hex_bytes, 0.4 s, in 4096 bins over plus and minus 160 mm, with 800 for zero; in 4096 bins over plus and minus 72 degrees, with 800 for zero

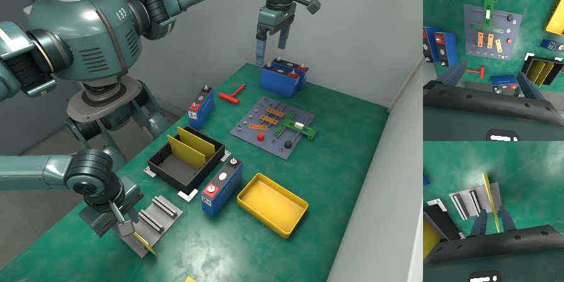R -216 532 236, -1 100 0, -61 -1 -79, 30. L 158 345 659, -1 100 0, -65 -1 -76, 110. Base. Camera 1425, -3 73 68, 100 4 0

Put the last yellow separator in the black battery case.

7FF80480D800800800FBA800800800800800800000800800800
